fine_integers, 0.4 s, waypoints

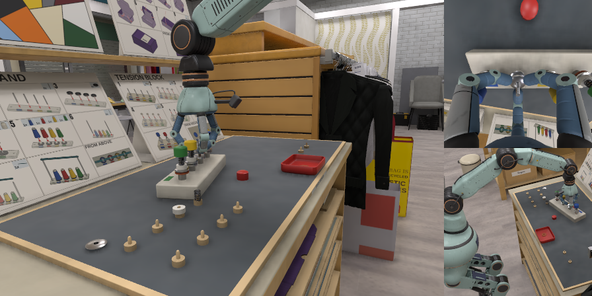R 612 -65 67, 0 1 -100, 23 97 1, 21, tips 0 -19 132, 16 9 133, -16 9 132. Base. Camera 228 502 221, 48 -85 -21, -87 -49 -4
61246,-6487,6740,-3682,-31198,-104,2133,0,-1925,13234,1621,918,13259,-1580,886,13231,0,0,0

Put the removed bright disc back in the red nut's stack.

61266,-6488,5765,-3582,-31238,-116,2462,0,-2175,13234,1819,1071,13261,-1782,1041,13246,-17,5,1
